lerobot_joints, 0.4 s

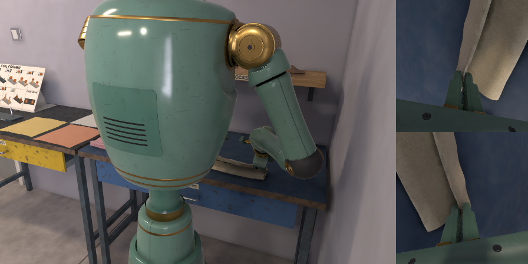R joints 0 31 -34 105 21 -64 -30, 407 -215 822, 58 7 -81, 82 -1 58, 5. L joints 58 9 -113 89 37 -82 43, 407 -3 825, 57 -7 -82, -82 0 -58, 5. Torso joints 441. Base. Camera -692 -433 1390, 84 39 -36, 43 -90 2
{"right_j1.pos": 0.5, "right_j2.pos": 30.9, "right_j3.pos": -33.6, "right_j4.pos": 104.8, "right_j5.pos": 20.7, "right_j6.pos": -63.9, "right_j7.pos": -29.8, "right_grip.pos": 4, "left_j1.pos": 57.8, "left_j2.pos": 9.4, "left_j3.pos": -113.1, "left_j4.pos": 88.5, "left_j5.pos": 37.0, "left_j6.pos": -81.7, "left_j7.pos": 42.9, "left_grip.pos": 4, "t1.pos": 441.3, "forward.pos": 0.0, "left.pos": 0.0, "turn_left.pos": 0.0}

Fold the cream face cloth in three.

{"right_j1.pos": -3.4, "right_j2.pos": 30.6, "right_j3.pos": -33.5, "right_j4.pos": 104.3, "right_j5.pos": 10.9, "right_j6.pos": -56.6, "right_j7.pos": -28.3, "right_grip.pos": 4, "left_j1.pos": 54.7, "left_j2.pos": 8.9, "left_j3.pos": -114.4, "left_j4.pos": 88.1, "left_j5.pos": 30.7, "left_j6.pos": -85.0, "left_j7.pos": 47.5, "left_grip.pos": 5, "t1.pos": 441.3, "forward.pos": 0.0, "left.pos": -0.2, "turn_left.pos": 0.0}
